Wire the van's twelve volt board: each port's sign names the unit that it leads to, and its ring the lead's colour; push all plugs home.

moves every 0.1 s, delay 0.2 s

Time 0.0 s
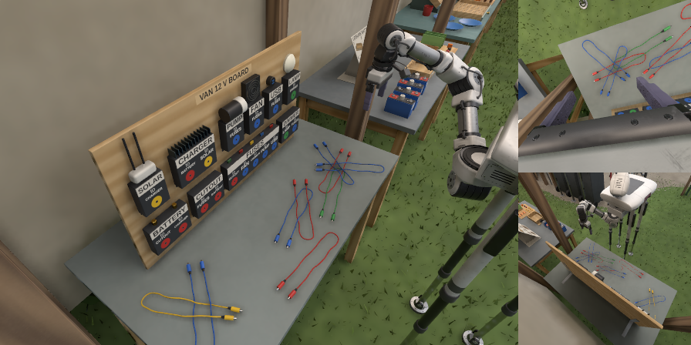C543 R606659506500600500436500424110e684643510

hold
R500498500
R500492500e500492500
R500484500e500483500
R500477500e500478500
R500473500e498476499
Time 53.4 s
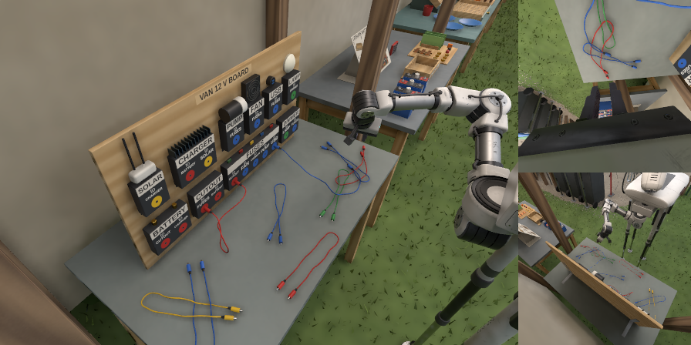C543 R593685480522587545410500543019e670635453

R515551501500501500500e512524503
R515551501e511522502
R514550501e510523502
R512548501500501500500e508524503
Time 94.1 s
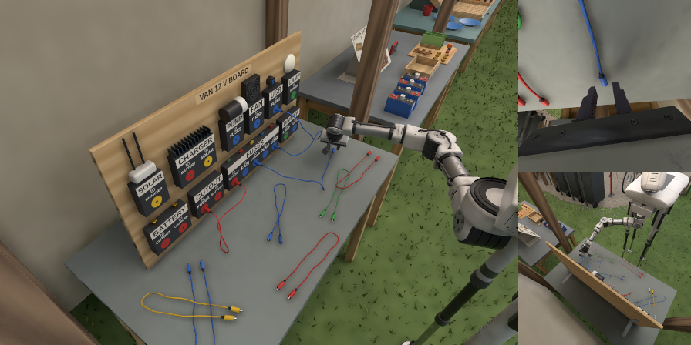C543 R587737536518587547406500535029e653677463

Re500502500
R500500500
hold
hold
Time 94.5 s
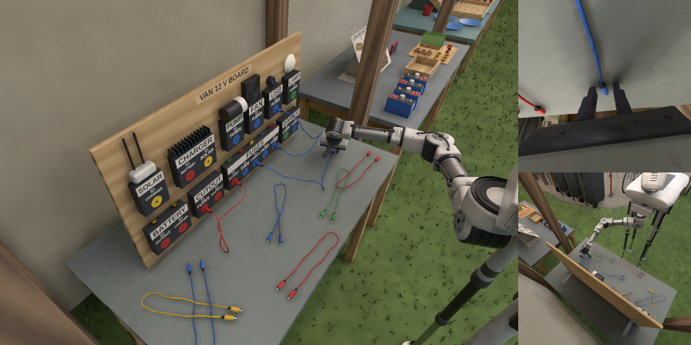C543 R587740537517587547406500534019e653678463

R500498500
R500487500500499500500
R499476500500496500500
R495470500500489500500
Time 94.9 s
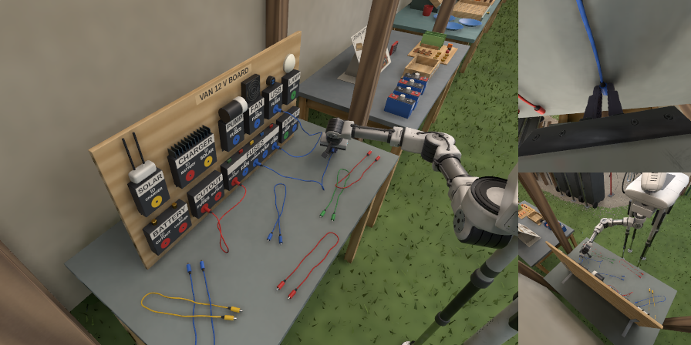C543 R587740537517587547406500534011e654677463

R490471499500482500500e512484499
R486477499500477500500e511487499
R485484498499474500500e513490498
R484488497499473500500
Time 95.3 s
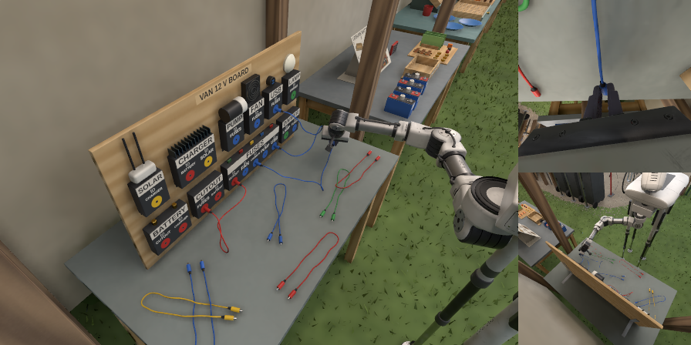C543 R584727536508586550401500515011e658671463

R484489497500473500500
R483488497500473501500
R484489496500473501500e508500498
R484489496500472500500
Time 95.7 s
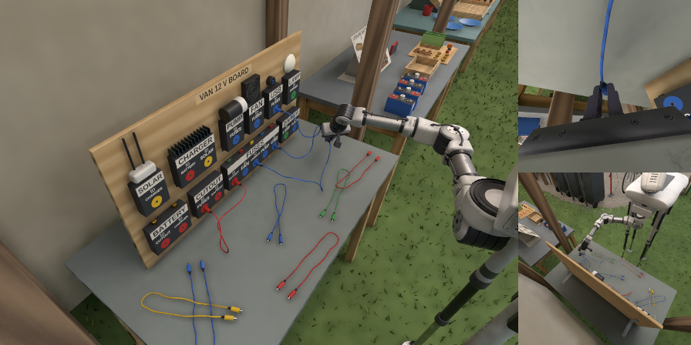C543 R577722536488587548403500476011e662670462

R483489496500472500500
R479492499500473500500
R475494504500475500500e482502504
R473499510500481500500e473502505
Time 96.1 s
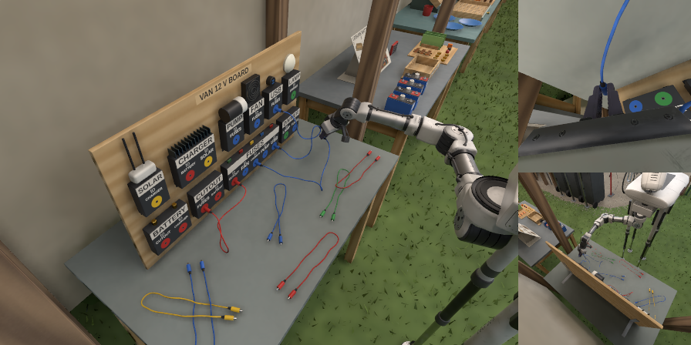C543 R570717534469587539421500439011e662671462

R474502514500487500500e468503505
R482503510500493500500e477502503
R491501505501497500500
hold
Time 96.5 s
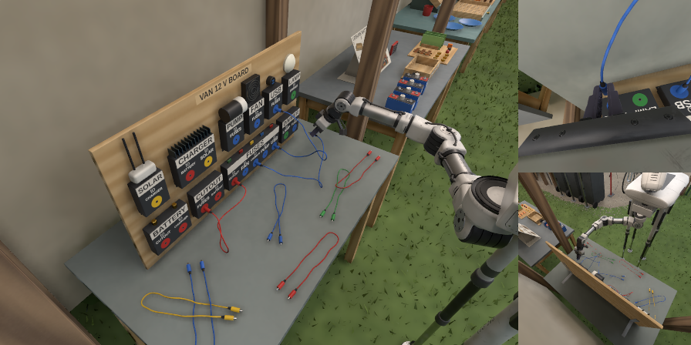C543 R559717539460587530439499421011e651672464

hold
hold
hold
hold
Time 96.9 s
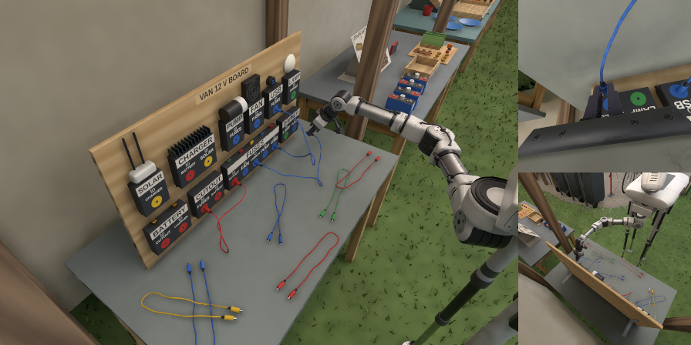C543 R558717539460587530440500420011e650672464

hold
hold
hold
hold
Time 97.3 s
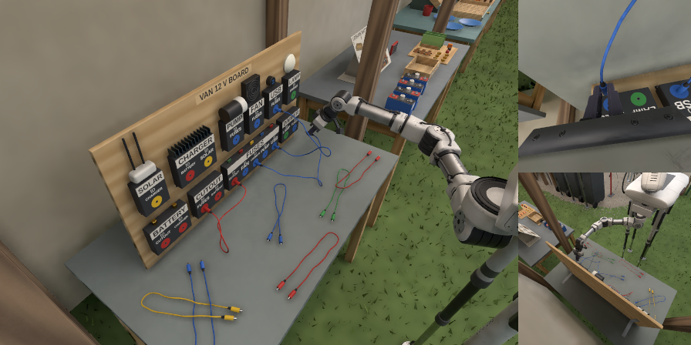C543 R558717539460587530440500420011e650672464

hold
hold
hold
hold
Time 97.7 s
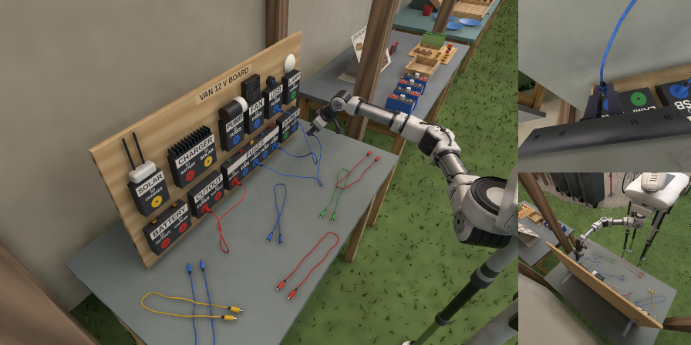C543 R558717539460587530440500420011e650672464

hold
hold
hold
hold
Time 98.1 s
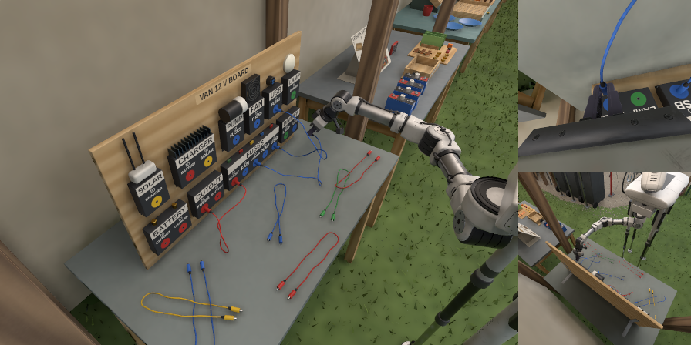C543 R558717539460587530440500420011e650672464

hold
hold
hold
hold
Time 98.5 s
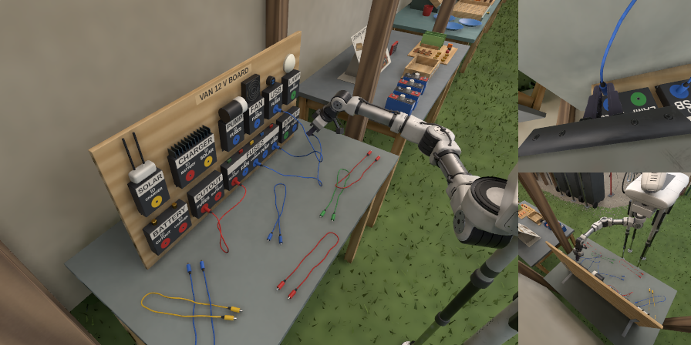C543 R558717539460587530440500420011e650672464

hold
hold
hold
hold
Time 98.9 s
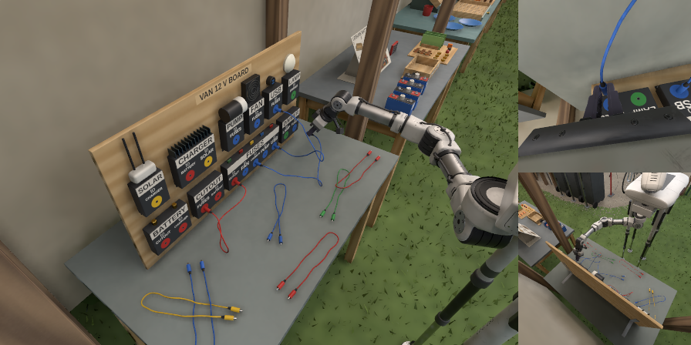C543 R558717539460587530440500420011e650672464

R493501506
R486501512
R482501513
R484500512
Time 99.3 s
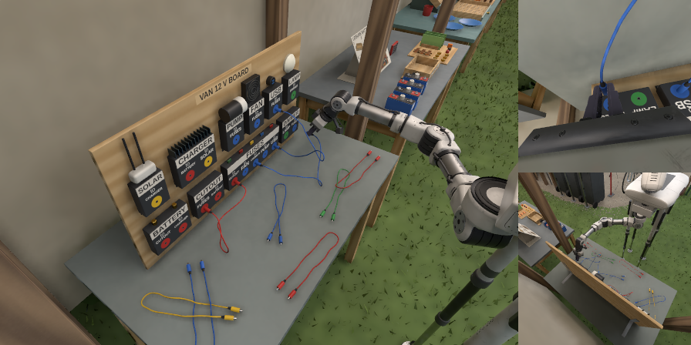C543 R556717541460587530440500420011e645672464

R487500509
R490499507
R492500506
R493500505
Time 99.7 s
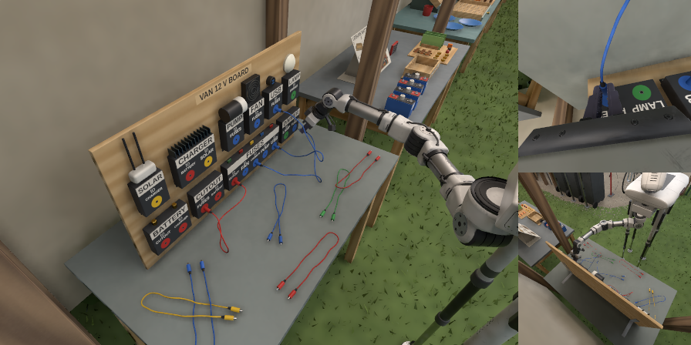C543 R550718546460587530440500420011e636672464

R493500504
R493500505
R493500505
R493500505
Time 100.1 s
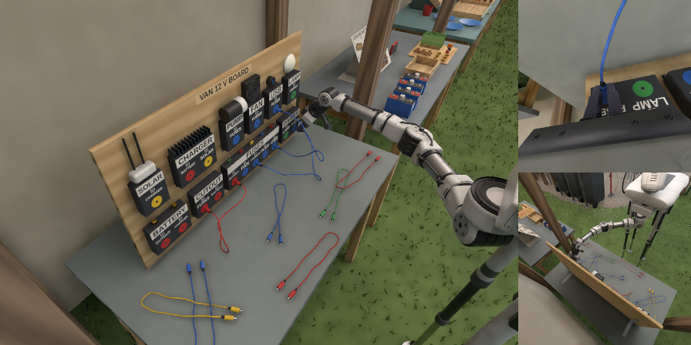C543 R547718548460587530440500420011e630672464

R491501506
R490501507
hold
R493501505
